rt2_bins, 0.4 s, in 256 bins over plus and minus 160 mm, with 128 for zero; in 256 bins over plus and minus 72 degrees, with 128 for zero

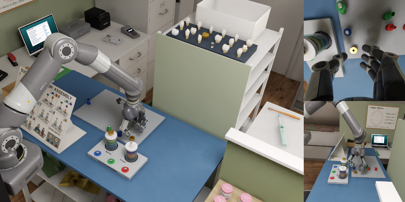R 590 -261 80, 0 0 -100, 96 -28 0, 41, tips 0 -33 176, 30 30 178, 0 31 178, -30 30 178. Base. Camera -502 -842 1274, 71 31 -63, 44 -90 4

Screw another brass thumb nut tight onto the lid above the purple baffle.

0 127 128 100 128 128 128 187 128 128 128 128 128 128 128 128 128 128 128 128 128 128 128
